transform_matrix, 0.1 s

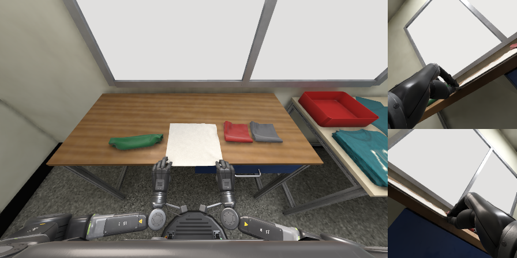R 357 -118 855, 88 2 -48, 48 1 88, 0, tips 14 40 125, 20 50 125, 3 49 125, -12 48 122, -28 49 109. L 355 122 855, 88 -2 -48, -48 1 -88, 0, tips 12 -48 122, 24 -49 125, 4 -70 124, -12 -56 122, -28 -58 110. Base. Head 0 49. Camera 70 0 1445, 66 0 -75, 0 -100 0
right matrix: -0.023 0.477 0.878 0.357 1.000 0.012 0.019 -0.118 -0.002 0.879 -0.478 0.855; gripper: 0.000; thumb: 0.014 0.040 0.125; index: 0.020 0.050 0.125; middle: 0.003 0.049 0.125; ring: -0.012 0.048 0.122; little: -0.028 0.049 0.109
left matrix: -0.026 -0.476 0.879 0.355 -1.000 0.015 -0.021 0.122 -0.003 -0.879 -0.476 0.855; gripper: 0.000; thumb: 0.012 -0.048 0.122; index: 0.024 -0.049 0.125; middle: 0.004 -0.070 0.124; ring: -0.012 -0.056 0.122; little: -0.028 -0.058 0.110
base: 0.000 0.000 0.000
head: -0.001 0.849

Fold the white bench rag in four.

right thumb: 0.018 0.065 0.115; index: 0.019 0.036 0.120; middle: 0.004 0.043 0.122; ring: -0.012 0.047 0.122
left matrix: -0.025 -0.476 0.879 0.355 -1.000 0.015 -0.021 0.122 -0.003 -0.879 -0.476 0.855; thumb: 0.017 -0.064 0.115; index: 0.020 -0.037 0.120; middle: 0.004 -0.068 0.123; ring: -0.012 -0.055 0.122; little: -0.028 -0.057 0.110
